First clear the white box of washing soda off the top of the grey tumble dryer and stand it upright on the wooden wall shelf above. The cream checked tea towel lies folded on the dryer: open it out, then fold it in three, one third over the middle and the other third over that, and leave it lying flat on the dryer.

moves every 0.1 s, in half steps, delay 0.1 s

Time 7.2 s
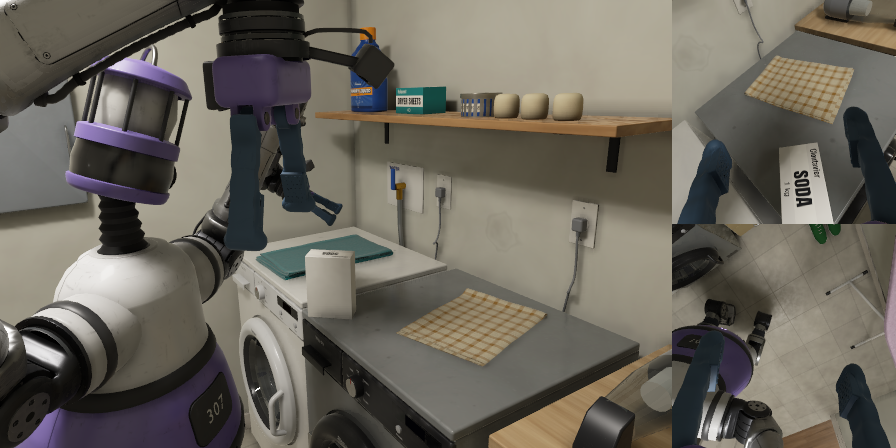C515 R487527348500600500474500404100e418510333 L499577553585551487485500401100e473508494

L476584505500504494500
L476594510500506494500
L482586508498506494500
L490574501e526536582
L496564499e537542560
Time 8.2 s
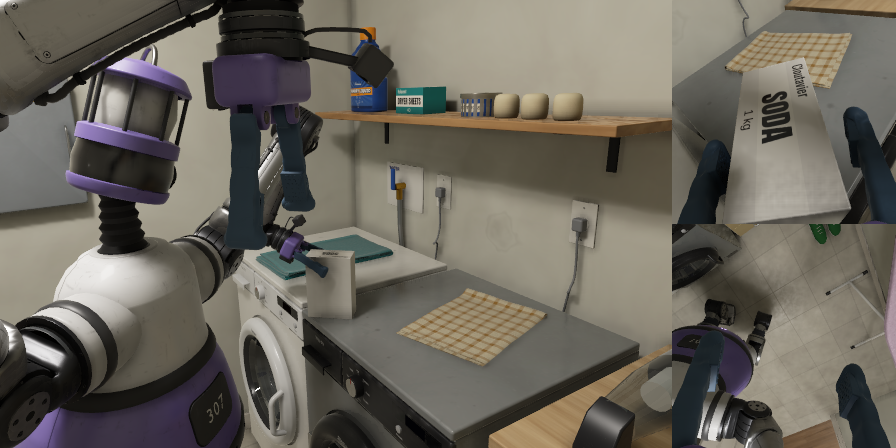C515 R487527348500600500474500404100e418510333 L494612555587547483481500402100e478520532

L500500500500500500460
L500500500500500500460
L500500500500500500460
hold
L500500500500500500471
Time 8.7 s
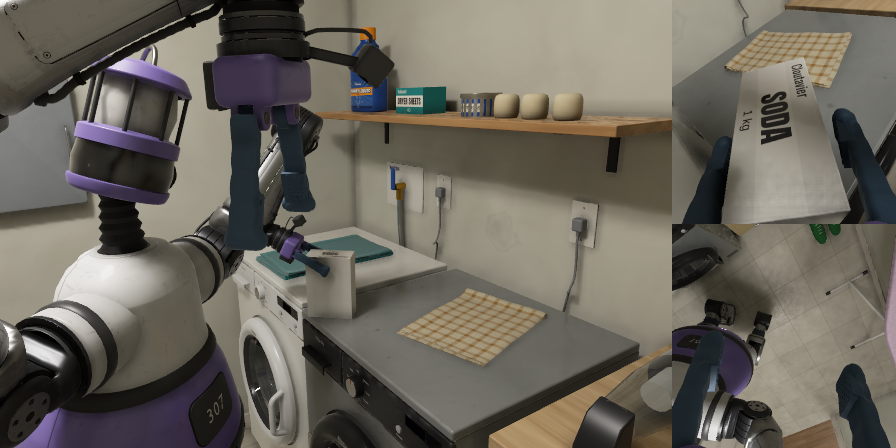C515 R487527348500600500474500404100e418510333 L494612554587547483481500402062e478520532

hold
hold
hold
hold
hold
L501500502500498500494
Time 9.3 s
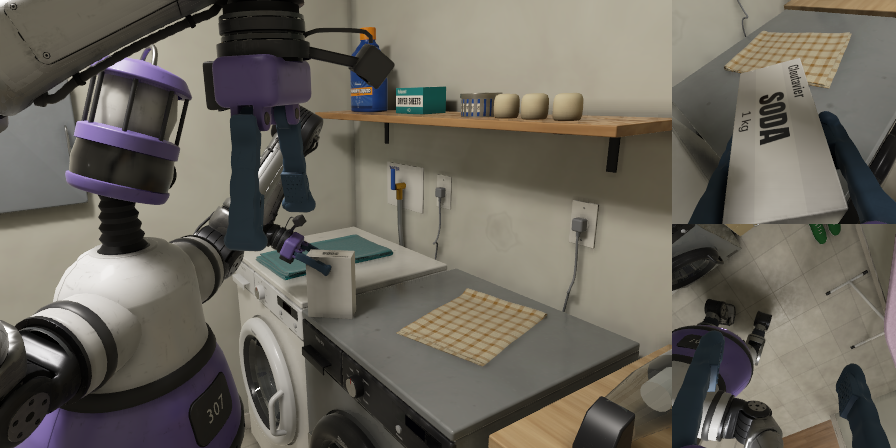C515 R487527348500600500474500404100e418510333 L494612554587547483481500402059e478520531

hold
hold
R500496500 L500496500
R500488500e500488500 L500488500e500488500
R500476500e499472498 L500472500e500472500
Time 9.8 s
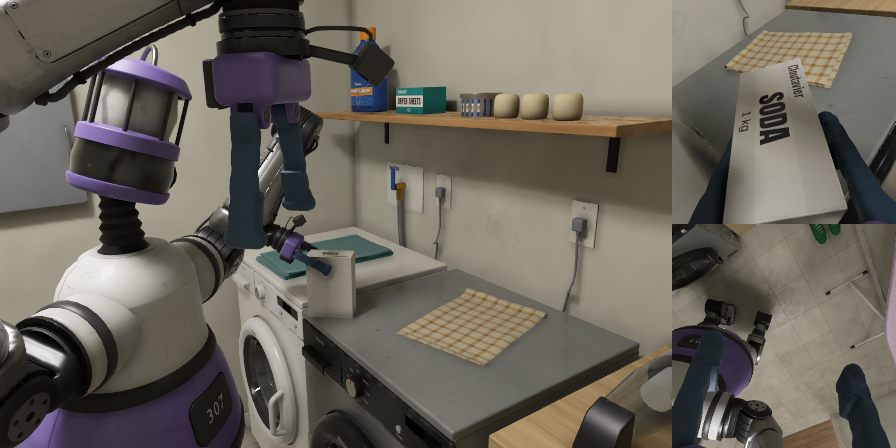C515 R487526348500600500474500404100e418510333 L494612555587547484482500402058e478520531

R499464498e499460498 L498456501e500460500
R497454497e501458502 L496444499e498452492
R497450499e504458505 L497440499e498450486
R500454500e503460503 L499448498e500456492
R499460498e502460499 L499456498e498460501
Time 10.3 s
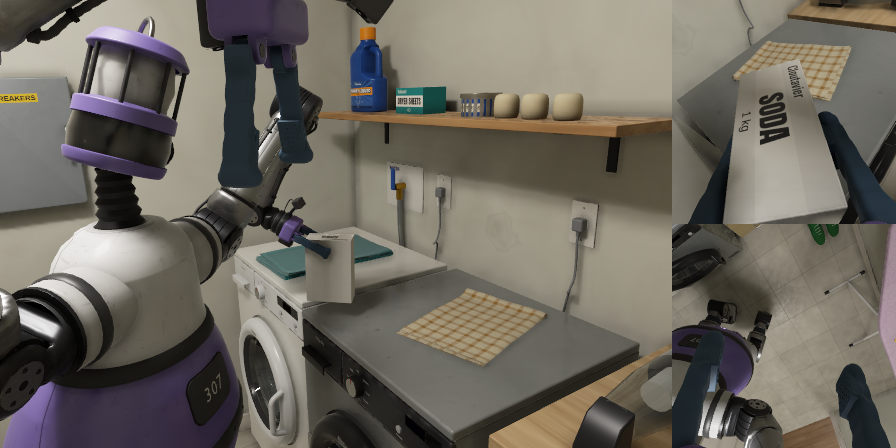C515 R487513348500600500474500404100e419497334 L494598555587547484482500402058e479507529

R499462498e499460498 L498458501e499460503
R497462499e500460500 L498456501e498460501
R497462499e500460500 L497456499e497460499
R499462498e500460500 L497456499e498460501
R499460498e501458502 L497456499e498458501
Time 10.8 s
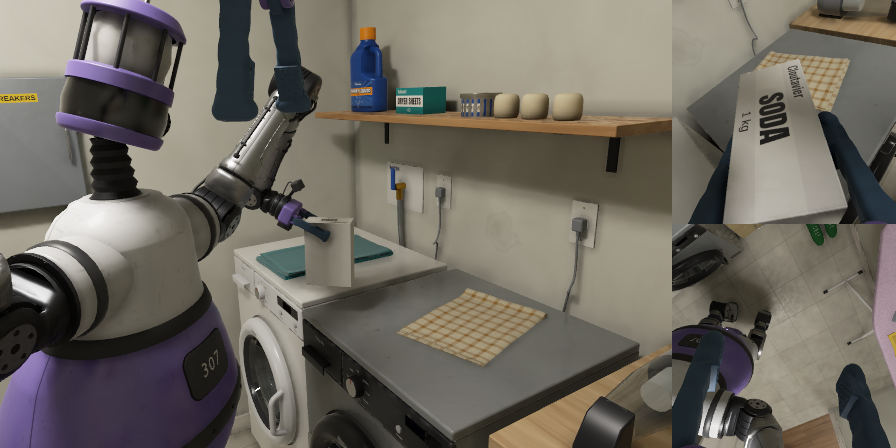C515 R487503348500600500474500404100e418489334 L494588555587547484482500402058e478498529

R499460498e500460500 L498456501e497458499
R497462499e499462498 L499458498e498460501
R499464498e499462498 L499458498e500460500
R499466498e499462498 L497460499e499462504
R499474498e496462493 L498468501e499466511
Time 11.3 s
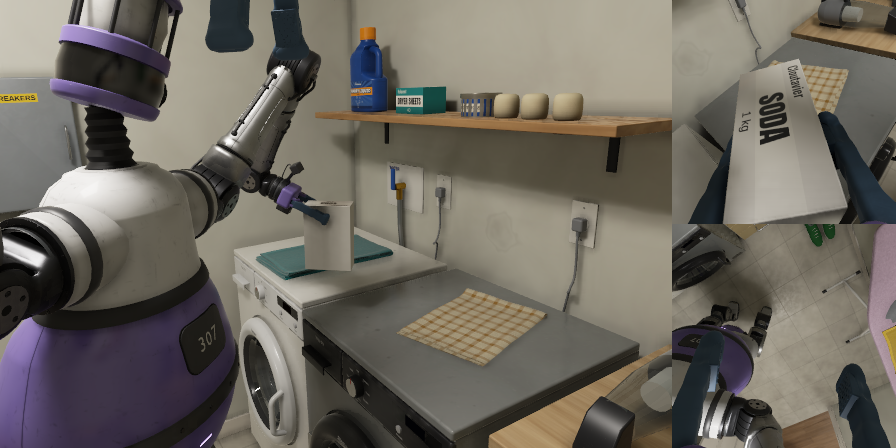C515 R487492348500600500474500404100e418475334 L494576555587547484482500402058e478485530

R497486499e496476495 L498480501e500480513
L497492499e499494504
hold
hold
R499498498
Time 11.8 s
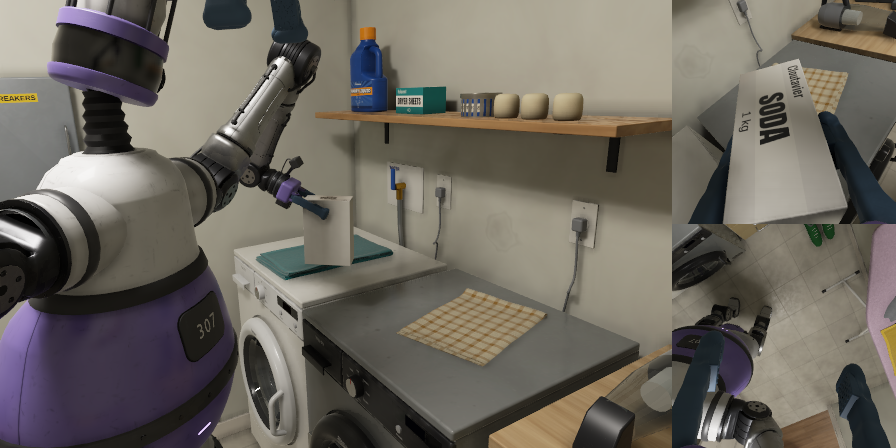C515 R487490348500600500474500404100e418472333 L494574555587547484482500402058e479482531

hold
L516478510501494497500
L548450527501482497500
L568432535500476500500
L573426538500474500500
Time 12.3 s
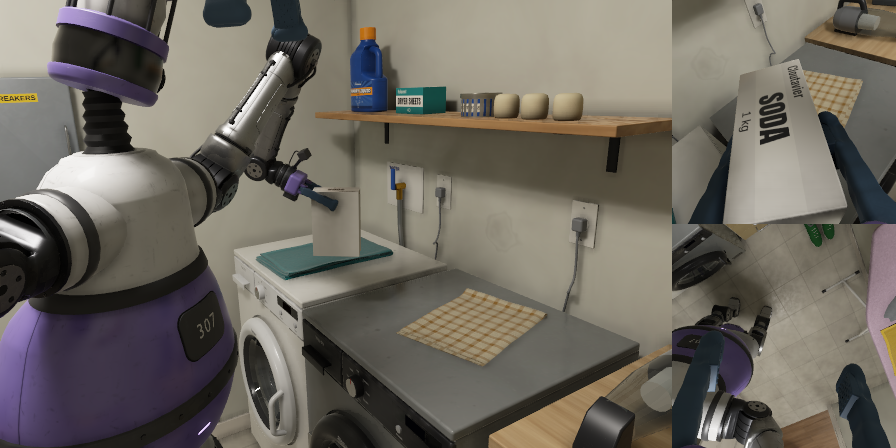C515 R487490348500600500474500404100e418472333 L501568559588547492491500400058e479480525

L569424539501474497500e501478410
L565418540501474497500e493484416
L556412539499474498500e493488418
L549404535499476498500e495494424
L541400531501476497500e492496429
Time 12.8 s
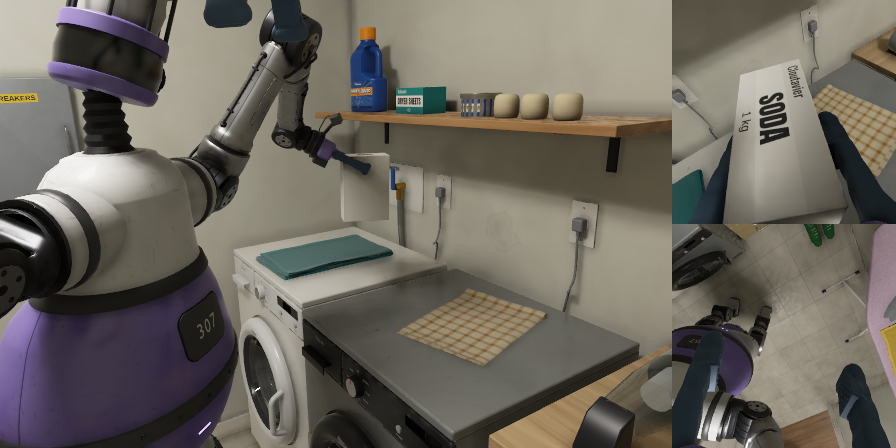C515 R487490348500600500474500404100e418472333 L521545571587547514517499401058e480474496

L534396529503476497500e488498435
L525392528501476497500e487500443
L518390524501478497500e488500454
L513390521501480497500e491502463
L512390519501482497500e494502475
